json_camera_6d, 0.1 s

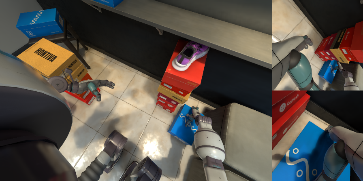R 509 259 970, -11 54 83, 58 -65 50, 119, tips 20 -45 129, 30 162 128, 6 160 132. L -158 12 595, 89 45 6, -14 38 -91, 119, tips 21 44 130, 30 -159 131, 6 -160 132. Base. Head 37 65. Camera 1072, 0 -42 -91
{"right": {"position": [0.509, 0.259, 0.970], "rotation": [-0.809, -0.534, 0.245, 0.577, -0.647, 0.498], "gripper": 0.119, "thumb": [0.020, -0.045, 0.129], "index": [0.030, 0.162, 0.128], "middle": [0.006, 0.160, 0.132]}, "left": {"position": [-0.158, 0.012, 0.595], "rotation": [0.437, -0.804, -0.402, -0.135, 0.383, -0.914], "gripper": 0.119, "thumb": [0.021, 0.044, 0.130], "index": [0.030, -0.159, 0.131], "middle": [0.006, -0.160, 0.132]}, "base": [0.000, 0.000, 0.000], "head": [0.653, 1.136]}

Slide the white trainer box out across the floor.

{"right": {"position": [0.469, 0.298, 0.962], "rotation": [-0.808, -0.536, 0.245, 0.581, -0.657, 0.480], "gripper": 0.119, "thumb": [0.022, -0.044, 0.130], "index": [0.029, 0.158, 0.131], "middle": [0.006, 0.160, 0.132]}, "left": {"position": [-0.157, 0.012, 0.596], "rotation": [0.438, -0.804, -0.401, -0.134, 0.383, -0.914], "gripper": 0.119, "thumb": [0.021, 0.044, 0.130], "index": [0.030, -0.159, 0.131], "middle": [0.005, -0.160, 0.132]}, "base": [0.000, 0.000, 0.000], "head": [0.653, 1.136]}
